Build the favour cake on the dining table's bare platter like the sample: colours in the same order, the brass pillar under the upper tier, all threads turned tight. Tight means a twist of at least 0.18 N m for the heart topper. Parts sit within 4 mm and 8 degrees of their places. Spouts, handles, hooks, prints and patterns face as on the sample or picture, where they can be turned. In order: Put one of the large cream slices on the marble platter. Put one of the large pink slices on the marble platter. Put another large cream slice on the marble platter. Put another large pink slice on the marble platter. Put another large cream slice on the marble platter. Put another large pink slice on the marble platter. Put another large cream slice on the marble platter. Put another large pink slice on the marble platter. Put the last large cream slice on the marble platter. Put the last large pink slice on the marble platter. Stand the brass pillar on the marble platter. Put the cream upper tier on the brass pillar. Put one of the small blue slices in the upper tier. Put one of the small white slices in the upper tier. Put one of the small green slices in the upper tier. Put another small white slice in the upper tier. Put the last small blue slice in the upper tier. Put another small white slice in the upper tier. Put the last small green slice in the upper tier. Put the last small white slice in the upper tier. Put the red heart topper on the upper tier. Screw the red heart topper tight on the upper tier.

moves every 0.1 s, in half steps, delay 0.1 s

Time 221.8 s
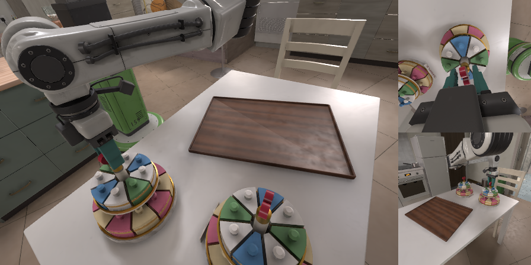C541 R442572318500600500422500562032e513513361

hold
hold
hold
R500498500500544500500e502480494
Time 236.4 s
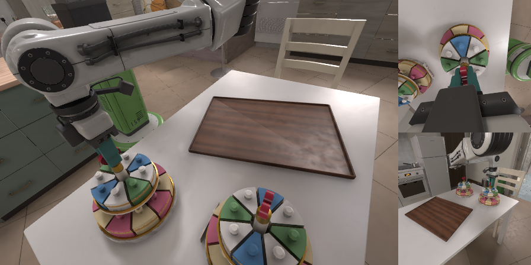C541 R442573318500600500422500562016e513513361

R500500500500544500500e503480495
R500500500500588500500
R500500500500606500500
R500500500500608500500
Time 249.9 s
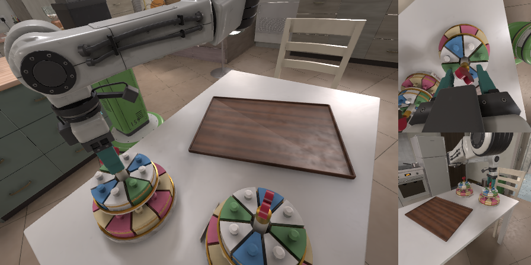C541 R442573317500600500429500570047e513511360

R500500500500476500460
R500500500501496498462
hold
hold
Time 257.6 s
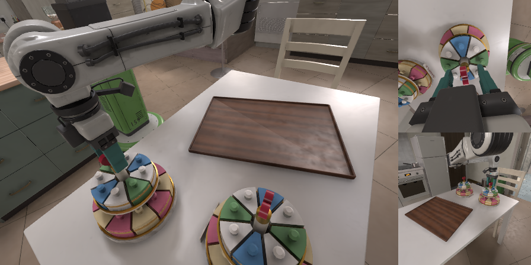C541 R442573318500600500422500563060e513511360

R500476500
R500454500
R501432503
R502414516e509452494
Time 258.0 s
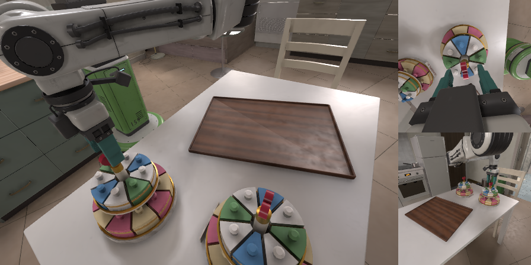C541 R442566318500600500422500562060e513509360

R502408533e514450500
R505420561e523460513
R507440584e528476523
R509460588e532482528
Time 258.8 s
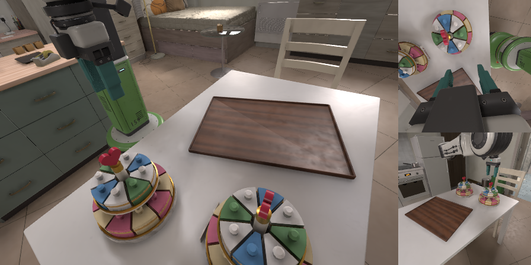C541 R445543342500600499422500562060e523495366

hold
hold
hold
hold
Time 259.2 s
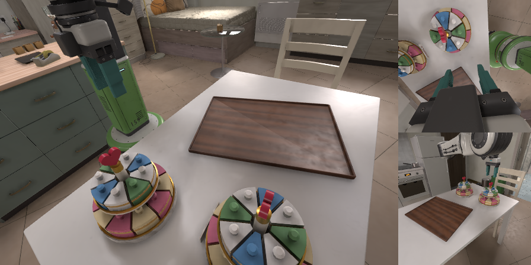C541 R445543343500600500422500562060e523495366

hold
hold
hold
hold
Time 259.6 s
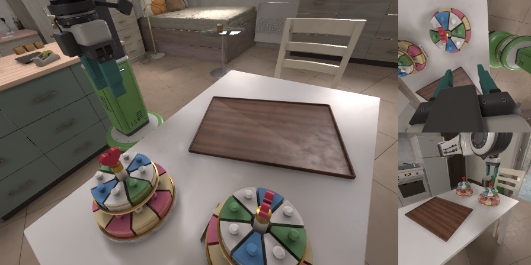C541 R445543343500600500422500562060e523495366

hold
hold
hold
hold
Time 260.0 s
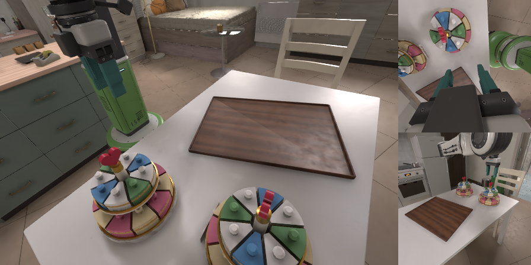C541 R445543343500600500422500562060e523495366

done
